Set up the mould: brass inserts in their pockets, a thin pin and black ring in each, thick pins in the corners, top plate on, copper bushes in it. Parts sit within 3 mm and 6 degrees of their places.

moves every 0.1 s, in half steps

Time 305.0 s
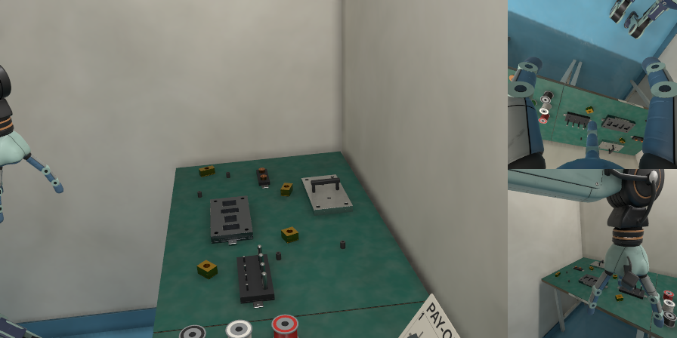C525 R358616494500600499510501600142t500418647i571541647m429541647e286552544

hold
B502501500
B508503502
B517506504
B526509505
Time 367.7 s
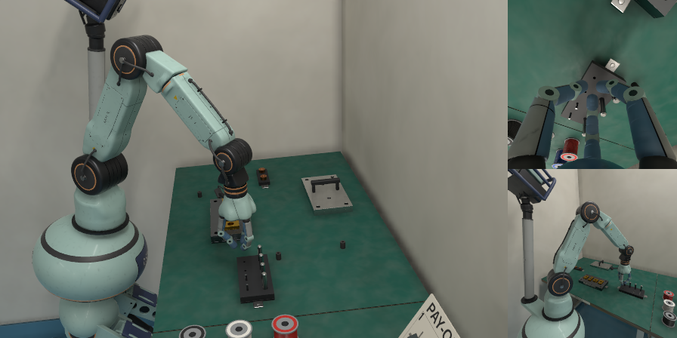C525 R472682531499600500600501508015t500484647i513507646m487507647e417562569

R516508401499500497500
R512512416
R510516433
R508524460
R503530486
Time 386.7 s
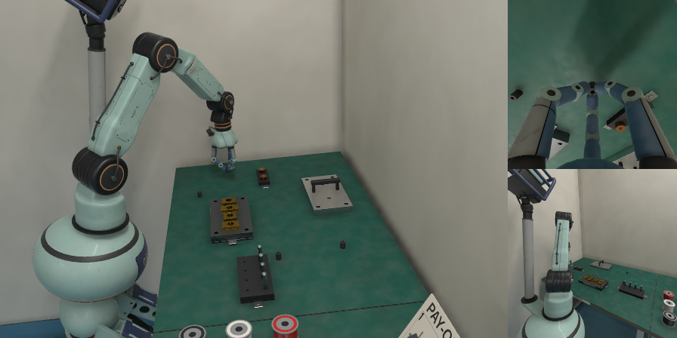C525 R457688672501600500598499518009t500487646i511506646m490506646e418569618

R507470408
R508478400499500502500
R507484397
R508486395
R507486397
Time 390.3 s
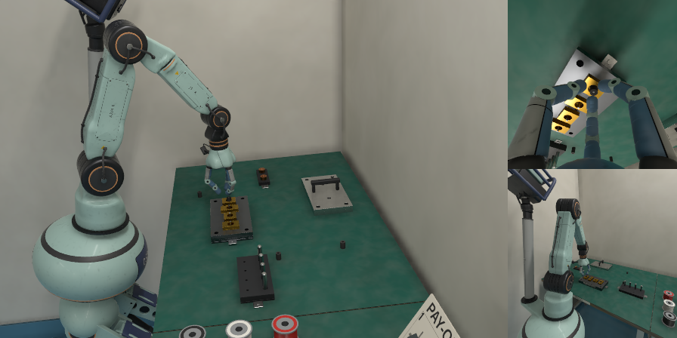C525 R456683619502600500598498518021t500482646i516509646m484509647e405556591

R437494561i501500500
R429500568
R428506570501500503500
R432510565
R443514557
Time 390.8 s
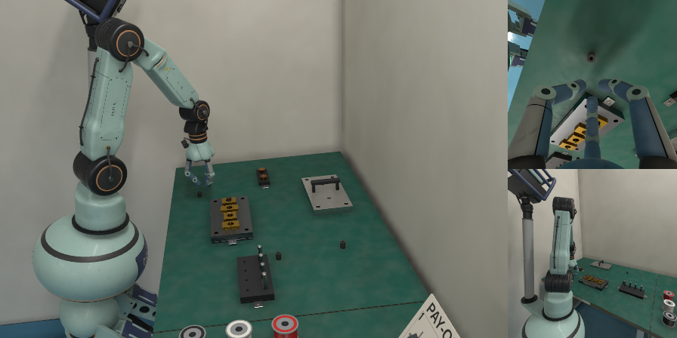C525 R438684637501600499598499518021t500481646i516509646m484509647e401555594

R460516540
R476518523
R489512511
hold
R498500499
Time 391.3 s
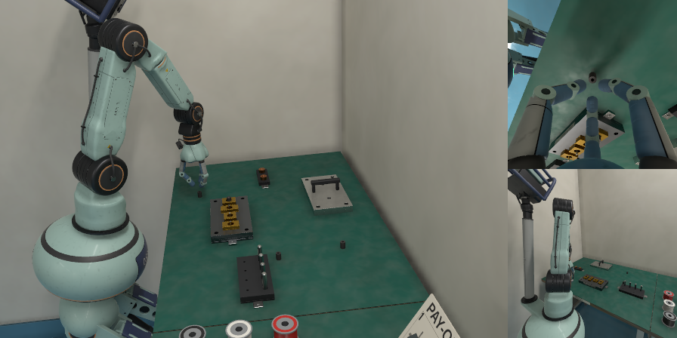C525 R433687642501600500598499518021t500481646i516509646m484509647e402556598

hold
R500502500
R502508501
R502518501
R501530503
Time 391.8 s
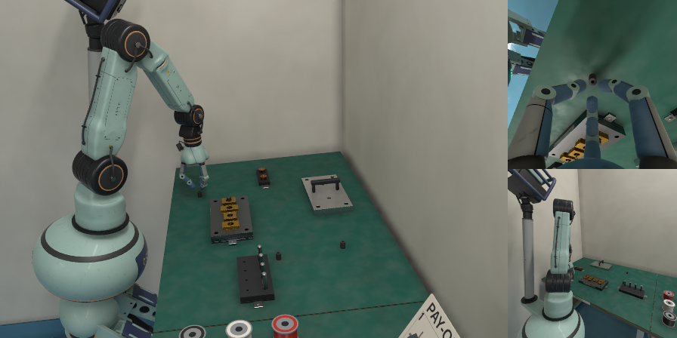C525 R433690642500600500598500518021t500481646i516509646m484509647e404556599

R499534502
R500530500
R500520500500500500500
R500510500
hold
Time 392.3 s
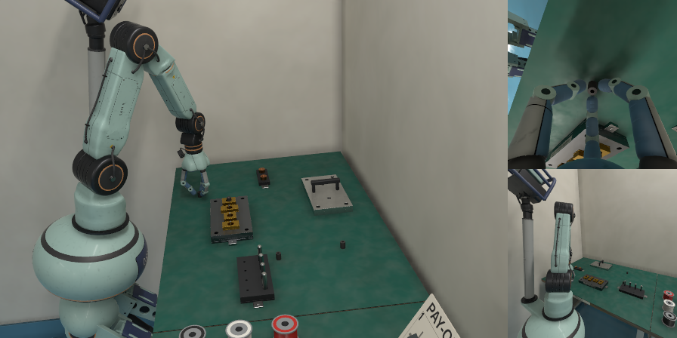C525 R433695642500600500598500518021t500481646i516509646m484509647e408559604

hold
R500500500t500504500i496498500m504498500
R500502500
Rt500504500i496498500m505498500
Rt500504500i496498500m505497500
Rt500504500i496498500m505497500
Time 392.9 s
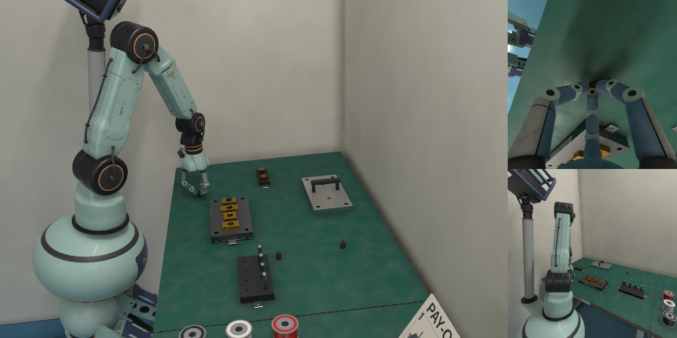C525 R433696642500600500598500518012t500486647i512507647m488507647e408559604

Rt500499500i499500499m501499499
Rt500503498i495497497m505497497
R500500500t500506496i491495494m509495494
R500488500t500509496i489494494m511494494
R504474495
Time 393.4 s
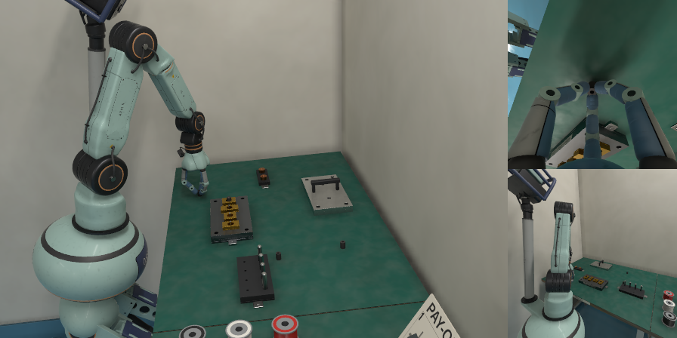C525 R434694642500600500598500518009t500487646i511506646m490506646e407559603

R514460482
R525454465m510494494
R540458445
R553466429
R558474422
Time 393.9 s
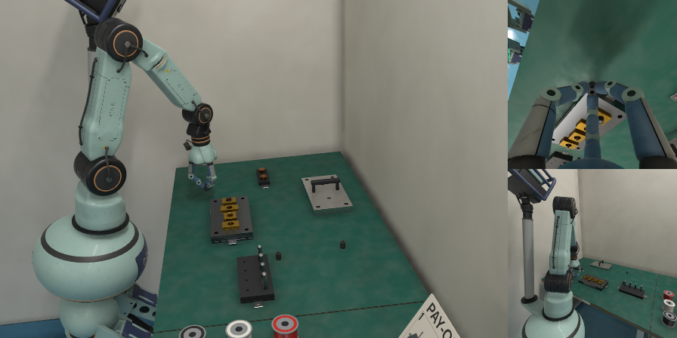C525 R443683628500600501598500518009t500487646i511506646m490506646e401554593

R558480420
R558484420
R558486420
R553490427
R545496438
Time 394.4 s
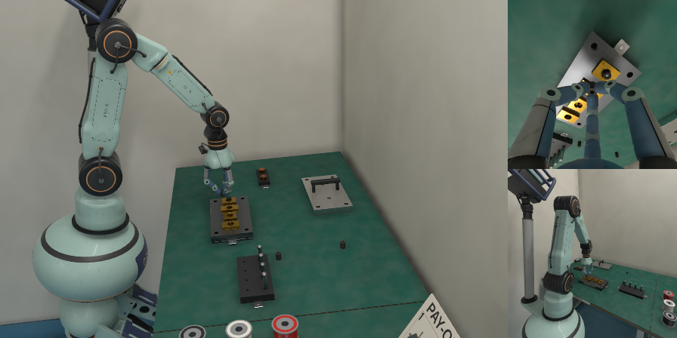C525 R458679607500600501598500518009t500487646i511506646m490506646e400554588

R531504456
R519510473
R510508487
R503504497500500500500
R500500500
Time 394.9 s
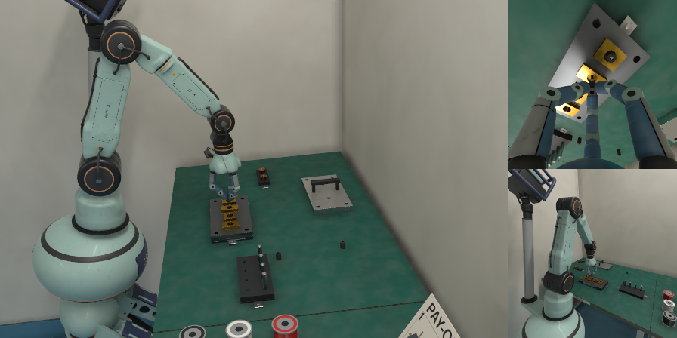C525 R462681602500600500598500518009t500487646i511506646m490506646e404555587

hold
R500502500498500499500
R499510502496500500500
R499518502493500501500
R502516501
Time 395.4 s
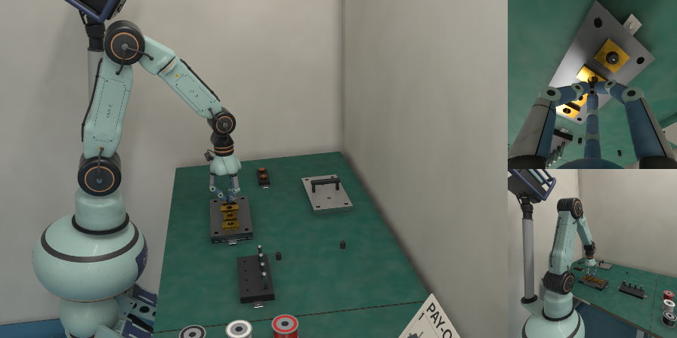C525 R462683602499600497598501518009t500487646i511506646m490506646e405556588

R500512500
R500512500
R500514500
R500518500
R500518500
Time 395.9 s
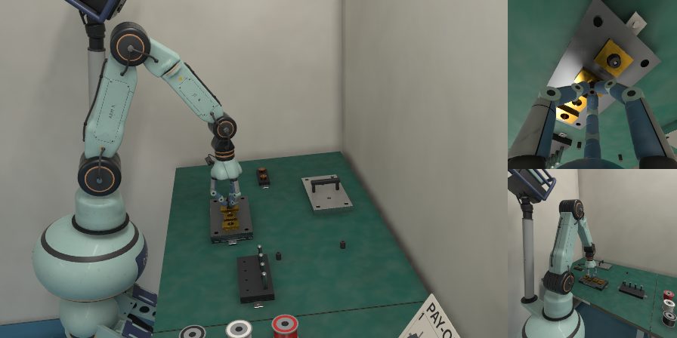C525 R462687602500600497598501518009t500487646i511506646m490506646e409557589

R500512500
Ri491495495m510493494
hold
hold
Rt500504498i495498498m505496497
